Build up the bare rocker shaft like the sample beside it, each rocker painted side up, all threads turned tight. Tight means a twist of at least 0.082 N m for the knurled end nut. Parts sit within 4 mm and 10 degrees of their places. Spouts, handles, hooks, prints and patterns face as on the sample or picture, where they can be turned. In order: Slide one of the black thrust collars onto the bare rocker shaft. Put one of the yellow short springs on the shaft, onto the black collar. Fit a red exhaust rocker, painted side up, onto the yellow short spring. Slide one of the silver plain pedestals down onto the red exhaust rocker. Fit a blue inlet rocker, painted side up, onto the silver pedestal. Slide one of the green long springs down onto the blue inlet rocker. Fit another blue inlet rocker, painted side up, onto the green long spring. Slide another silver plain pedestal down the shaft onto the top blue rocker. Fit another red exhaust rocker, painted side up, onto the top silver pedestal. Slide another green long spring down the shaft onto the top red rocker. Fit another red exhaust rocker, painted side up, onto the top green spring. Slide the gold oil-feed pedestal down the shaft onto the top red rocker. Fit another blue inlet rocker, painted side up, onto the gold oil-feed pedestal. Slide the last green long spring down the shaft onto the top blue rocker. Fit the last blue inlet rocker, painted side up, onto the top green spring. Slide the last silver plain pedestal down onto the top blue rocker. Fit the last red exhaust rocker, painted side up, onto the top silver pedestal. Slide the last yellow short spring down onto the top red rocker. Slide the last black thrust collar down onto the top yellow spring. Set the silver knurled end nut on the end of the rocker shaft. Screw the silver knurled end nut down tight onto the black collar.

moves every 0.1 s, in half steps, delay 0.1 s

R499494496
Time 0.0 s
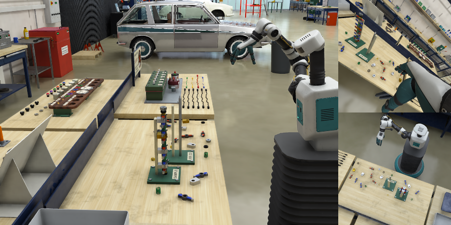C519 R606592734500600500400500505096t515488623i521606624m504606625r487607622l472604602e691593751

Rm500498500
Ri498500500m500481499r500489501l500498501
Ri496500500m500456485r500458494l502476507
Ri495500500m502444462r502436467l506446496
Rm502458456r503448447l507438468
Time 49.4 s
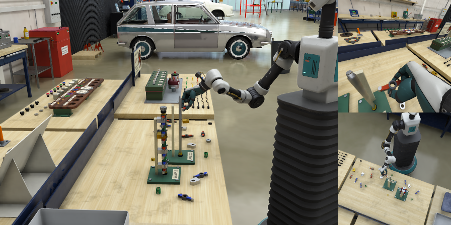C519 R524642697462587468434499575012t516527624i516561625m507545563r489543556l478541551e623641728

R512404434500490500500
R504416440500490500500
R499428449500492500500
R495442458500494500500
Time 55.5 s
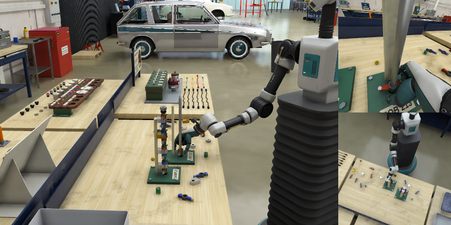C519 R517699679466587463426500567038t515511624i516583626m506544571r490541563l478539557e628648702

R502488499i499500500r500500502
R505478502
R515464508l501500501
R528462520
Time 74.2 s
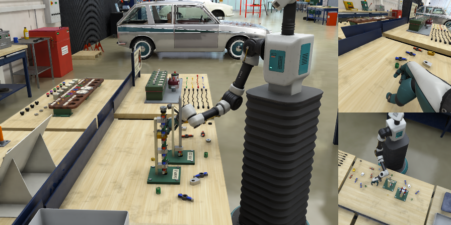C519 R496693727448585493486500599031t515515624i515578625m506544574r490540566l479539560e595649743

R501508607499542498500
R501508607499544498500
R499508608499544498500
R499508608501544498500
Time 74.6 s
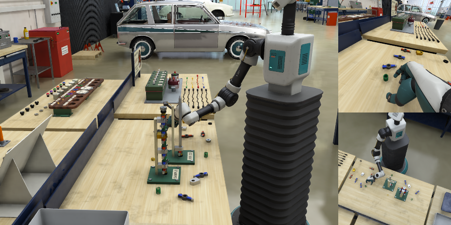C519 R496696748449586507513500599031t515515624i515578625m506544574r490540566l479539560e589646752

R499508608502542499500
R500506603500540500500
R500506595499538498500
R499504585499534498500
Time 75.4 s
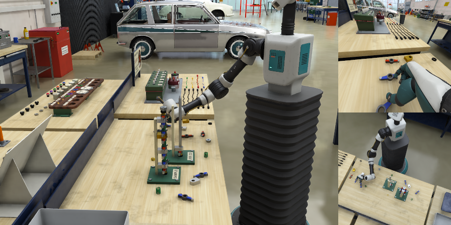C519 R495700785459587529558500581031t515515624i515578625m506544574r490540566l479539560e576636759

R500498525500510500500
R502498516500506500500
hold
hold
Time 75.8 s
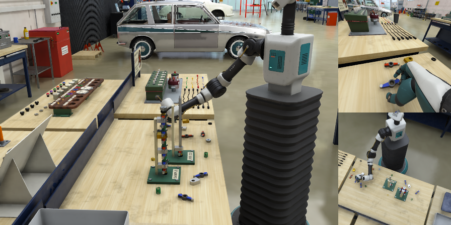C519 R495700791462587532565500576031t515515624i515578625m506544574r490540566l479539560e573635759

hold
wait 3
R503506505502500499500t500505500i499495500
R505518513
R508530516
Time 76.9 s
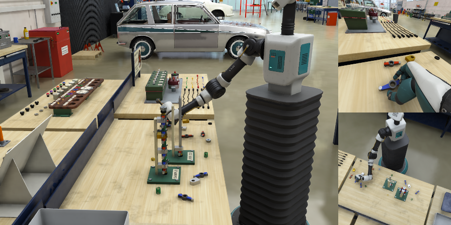C519 R496707794462587533565500576021t515521624i515571625m507544574r490540566l479539560e572635754

R504500499t500504500i500495500
Rt500504500i501495500
Rt500504500i501495500
Rt499505500i500495500
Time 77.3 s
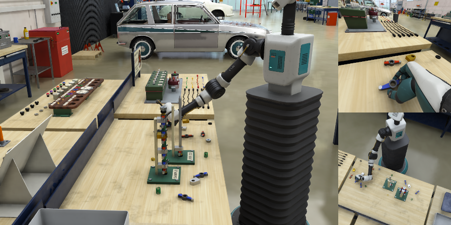C519 R496708794462586533565500576015t516525624i515566625m507544574r490540566l479539560e571635753

Rt499505500i500495500
Rt499503499i500498499
Rt500507498i501494498m500500499r500500499l500500499
Rt500511497i502490497m500500497r500500497l501500497
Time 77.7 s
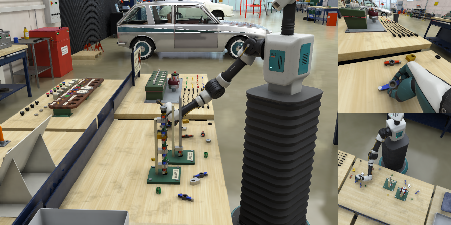C519 R496708794462586533565500576012t516526625i515563626m507544574r490540566l479539560e571635753

R504492501t500513497i502490497
R504482501i502489497m500500497r500500497l501501497
R502468499t500511497i501491497m500500497r500500497l501501497
R501452498t500507499i500494499m500500497
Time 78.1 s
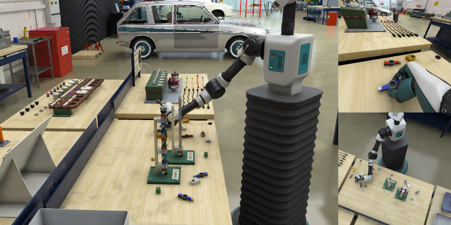C519 R496708794462587533565500576011t515527624i516562625m507544571r490540563l479539557e572635754

R501446489500496500500t501505499i500495499m500500497r500500497l500500498
R501450479500492500500t501506499i501494498m500500497r500501498l500501498
R499462471500490500500t501508498i501492497m500500497
R497470474500490500500t501509498i501491497r499501498l500501499
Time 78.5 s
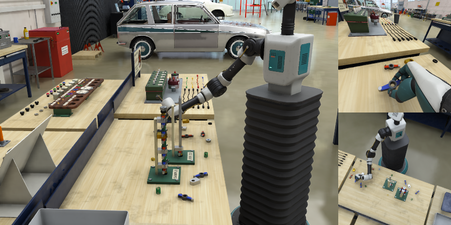C519 R496699793461587532563500578011t515527625i515563626m507544567r491540560l479540554e575634762

R499480482500492500500t501510497i501490497m500501498l500501499
Rt501512497i502489497m500501498r499501498l500501498
hold
Rl500500499
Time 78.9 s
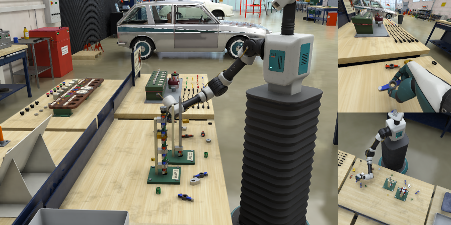C519 R495696789460587530559500581011t516527624i515562625m507545564r490541558l479542552e577634765

Rm500500499r500501499
R501496498
B494504504
B483511512
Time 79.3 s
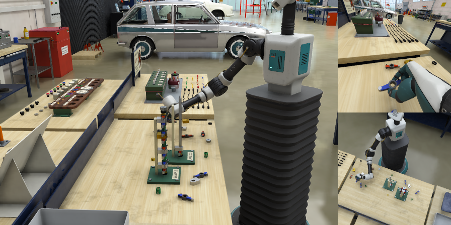C519 R495696789460587530559500581011t516528624i516562625m507545563r490542556l478542551e577634765

B470518521
B460524528
B452529533
B448531536
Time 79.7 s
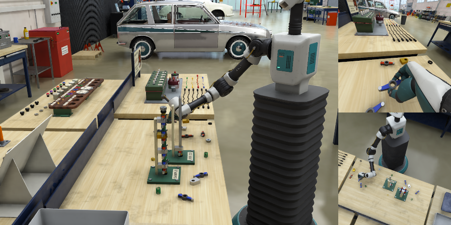C519 R505696781458587527554500584011t516528624i516562625m507545563r490542556l478542551e586634764

B447531537
B450529535
B458526530
B467520523
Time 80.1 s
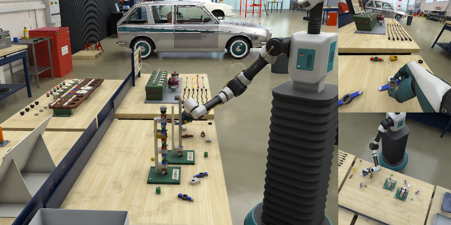C519 R522695772455586522545500589011t516528624i516562625m507545563r490542556l478542551e604634761

B478514515
B490506507
hold
hold
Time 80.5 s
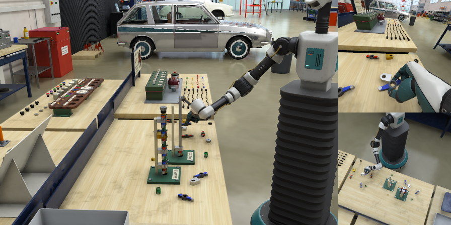C519 R529695769454586521541500591011t516528624i516562625m507545563r490542556l478542551e613634760

hold
hold
hold
hold
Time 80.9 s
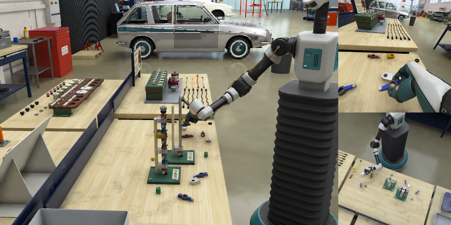C519 R528696768454587521541500591011t516528624i516562625m507545563r490542556l478542551e612634761

hold
hold
hold
R502492494500498500500
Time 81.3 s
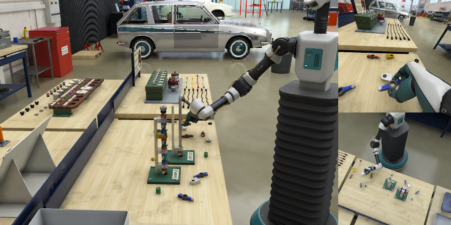C519 R528696768454587521541500591011t516528624i516562625m507545563r490542556l478542551e613634761

R503484488500496500500
R505474476500490500500
R504464464500486500500
R503450448500478500500
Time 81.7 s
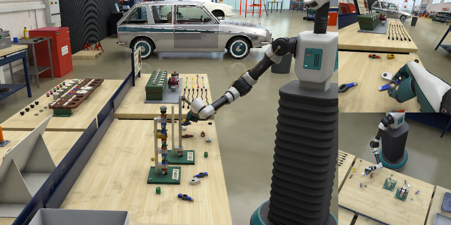C519 R528693765454587519537500593011t516528624i516562625m507545563r490542556l478542551e613634762

R503440438500474500500t502511497r500501499
R502428424500468502500
R504420416500466502500
R504416412500464500500
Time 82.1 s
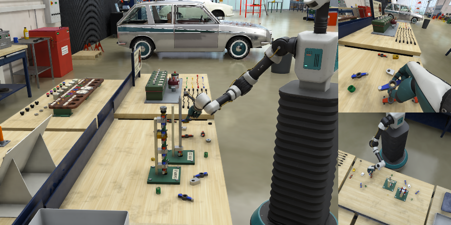C519 R529682752451586510520500598011t516528624i516562625m507545563r490543556l478542551e614634765

R503416410500464500500
R503418410500462500500
R503416408500462500500
R501416410500462500500
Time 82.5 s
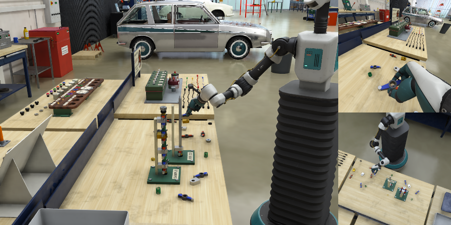C519 R529666735450587498495500600011t516528624i516562625m507545563r490543556l478542551e614634764

R501416410500462500500
R501418410500462500500
R499416408500464500500
R499416410500464500500
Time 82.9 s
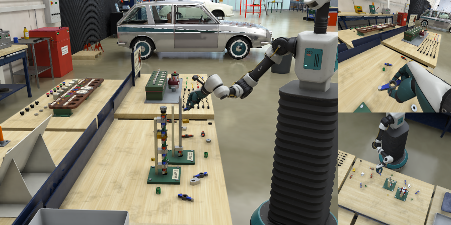C519 R529651717452587485470500596011t516528624i516562625m507545563r490543556l478542551e612636756

R499416408500462500500
R497418410500462502500
R494420414498464502500
R492426420498468500500
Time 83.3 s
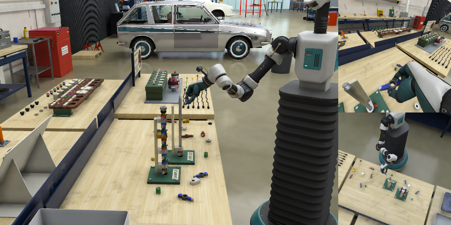C519 R528635699457587474448500585011t516528624i516562625m507545563r490543556l478542551e610636741

R490432428500470500500
R491442438500474500500
R489450448500478502500
R490460458498484502500
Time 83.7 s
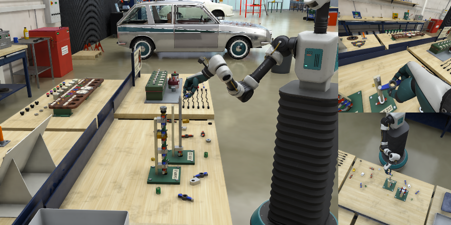C519 R526623686463587467433500574011t517528624i516562625m507545563r490543556l478542551e607632728

R492466468498486502500
R497476480500490500500
R499484488500494500500
R502490494
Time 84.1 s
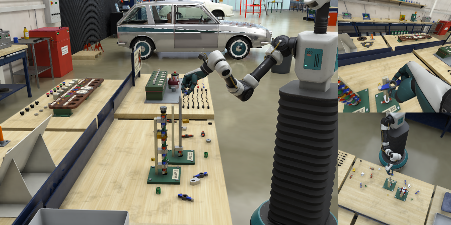C519 R525618680466587464427500568011t517528624i516562625m507545563r490543556l478542551e605629722

hold
hold
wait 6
R494494500500498500500
R482494501
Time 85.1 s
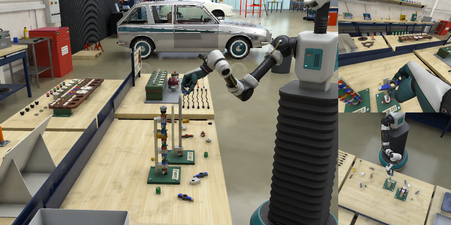C519 R524618679466587463427500568011t517528624i516562625m507545563r490543556l478542551e605629721

R472496501500496500500
R470498500
R478500499
R488502501500498502500
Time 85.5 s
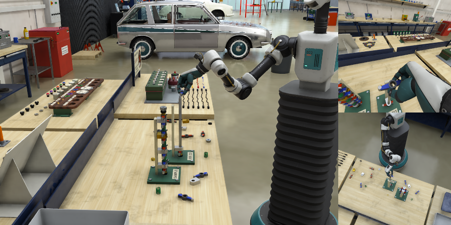C519 R519618679467587463425500566011t517528624i516562625m507545563r490543556l478542551e603626721

R498510500t500511497i502488496
R502518502
R504522502
R504522500
